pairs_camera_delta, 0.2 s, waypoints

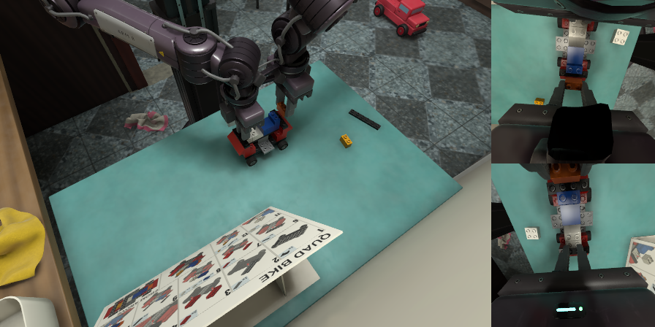R -6 -78 661, 2 47 88, 50 76 -42, 14. L 96 -141 666, 4 47 88, -50 -76 42, 31. Base. Camera 644, -2 -47 -88

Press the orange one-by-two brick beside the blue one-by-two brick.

R: position x=+0 y=+0 z=+1 grip=+1 | L: position x=+0 y=+0 z=+0 grip=-10 | base forward=+0 left=+0 turn_left=+0.0
